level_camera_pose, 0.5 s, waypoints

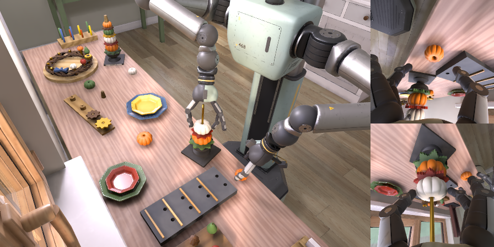R 60 685 734, -7 87 -48, 99 2 -10, 65, tips 0 -43 145, 23 78 145, 0 40 147, -23 78 145. L 201 777 609, -38 91 19, -45 0 -90, 86, tips 0 53 145, 23 -103 129, 0 -50 147, -23 -102 129. Base. Camera 839, -1 68 73, 100 1 0
R515671433493587452599502490065t500500500i500500500m500500500r500500500 L550694402462591519455500410086t500500500i500500500m500500500r500500500 B500500500

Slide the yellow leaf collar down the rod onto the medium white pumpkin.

R506669448496587451600502496085t500489500i500519489m500509500r500519488
